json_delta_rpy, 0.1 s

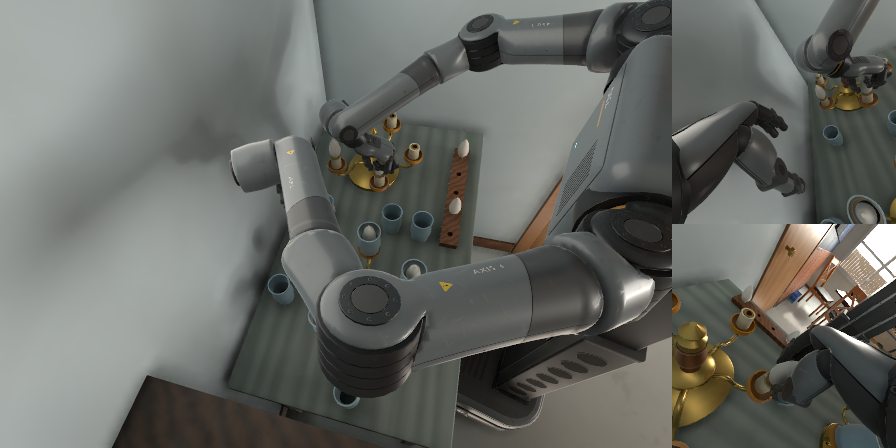R 523 -134 175, 1 0 -100, -94 -34 -1, 28, tips 16 24 124, 25 68 125, 6 67 125, -13 40 66. L 630 137 364, 0 -1 -100, -62 78 0, 76, tips 16 0 124, 28 -93 125, 6 -93 125, -13 -40 67. Base. Camera 252 500 1018, 30 -42 -86, -89 -46 -8

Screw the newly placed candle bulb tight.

{"right": {"rotation": {"roll": -0.1, "pitch": 0.2, "yaw": -7.5}, "grip": 0.15, "thumb": {"thumb_x": 0.4, "thumb_y": 5.3, "thumb_z": -0.6}, "index": {"index_x": -0.1, "index_y": -2.3, "index_z": 0.5}, "middle": {"middle_x": 0.0, "middle_y": -2.7, "middle_z": -0.6}, "ring": {"ring_x": 0.1, "ring_y": -0.3, "ring_z": -1.8}}}
